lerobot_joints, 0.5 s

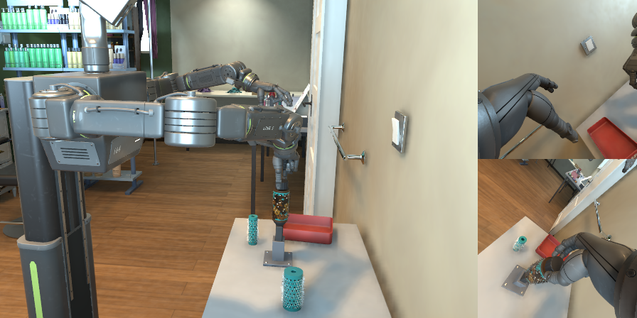R joints 92 15 -99 80 111 -50 -32, 517 81 230, 0 -2 -100, 2 100 -2, 30, tips 15 18 105, 20 60 105, 4 63 105, -8 34 48, -18 34 43. L joints 97 99 -84 125 87 -38 21, 473 345 390, 39 -27 -88, -89 16 -43, 81, tips 13 11 103, 20 -89 104, 5 -89 105, -8 -34 56, -18 -33 50. Torso joints 781. Base. Camera 600 -982 573, -18 95 -25, 98 18 1
{"right_j1.pos": 92.0, "right_j2.pos": 15.0, "right_j3.pos": -98.7, "right_j4.pos": 79.8, "right_j5.pos": 111.3, "right_j6.pos": -50.3, "right_j7.pos": -31.9, "right_grip.pos": 38, "right_thumb_x.pos": 14.8, "right_thumb_y.pos": 18.3, "right_thumb_z.pos": 104.7, "right_index_x.pos": 20.3, "right_index_y.pos": 59.6, "right_index_z.pos": 105.2, "right_middle_x.pos": 4.3, "right_middle_y.pos": 62.9, "right_middle_z.pos": 105.3, "right_ring_x.pos": -8.4, "right_ring_y.pos": 33.6, "right_ring_z.pos": 47.9, "right_little_x.pos": -18.4, "right_little_y.pos": 33.7, "right_little_z.pos": 43.3, "left_j1.pos": 97.1, "left_j2.pos": 98.9, "left_j3.pos": -83.9, "left_j4.pos": 124.5, "left_j5.pos": 87.4, "left_j6.pos": -38.1, "left_j7.pos": 21.3, "left_grip.pos": 100, "left_thumb_x.pos": 12.7, "left_thumb_y.pos": 10.6, "left_thumb_z.pos": 103.2, "left_index_x.pos": 19.8, "left_index_y.pos": -88.9, "left_index_z.pos": 104.3, "left_middle_x.pos": 5.3, "left_middle_y.pos": -89.5, "left_middle_z.pos": 105.3, "left_ring_x.pos": -8.4, "left_ring_y.pos": -33.8, "left_ring_z.pos": 55.7, "left_little_x.pos": -17.7, "left_little_y.pos": -33.0, "left_little_z.pos": 50.0, "t1.pos": 781.3, "forward.pos": 0.0, "left.pos": 0.0, "turn_left.pos": 0.0}

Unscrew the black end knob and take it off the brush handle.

{"right_j1.pos": 104.7, "right_j2.pos": 10.6, "right_j3.pos": -112.9, "right_j4.pos": 98.0, "right_j5.pos": 64.2, "right_j6.pos": -52.0, "right_j7.pos": 74.1, "right_grip.pos": 43, "right_thumb_x.pos": 13.6, "right_thumb_y.pos": 15.1, "right_thumb_z.pos": 104.7, "right_index_x.pos": 20.2, "right_index_y.pos": 62.1, "right_index_z.pos": 105.2, "right_middle_x.pos": 4.2, "right_middle_y.pos": 63.5, "right_middle_z.pos": 105.2, "right_ring_x.pos": -8.4, "right_ring_y.pos": 33.5, "right_ring_z.pos": 52.6, "right_little_x.pos": -17.4, "right_little_y.pos": 32.7, "right_little_z.pos": 47.3, "left_j1.pos": 96.9, "left_j2.pos": 98.8, "left_j3.pos": -84.1, "left_j4.pos": 124.5, "left_j5.pos": 87.2, "left_j6.pos": -37.8, "left_j7.pos": 21.4, "left_grip.pos": 100, "left_thumb_x.pos": 12.7, "left_thumb_y.pos": 10.3, "left_thumb_z.pos": 103.3, "left_index_x.pos": 19.9, "left_index_y.pos": -89.0, "left_index_z.pos": 104.3, "left_middle_x.pos": 4.8, "left_middle_y.pos": -89.5, "left_middle_z.pos": 105.3, "left_ring_x.pos": -8.5, "left_ring_y.pos": -34.0, "left_ring_z.pos": 55.7, "left_little_x.pos": -17.4, "left_little_y.pos": -33.1, "left_little_z.pos": 50.0, "t1.pos": 783.1, "forward.pos": 0.0, "left.pos": 0.0, "turn_left.pos": 0.0}
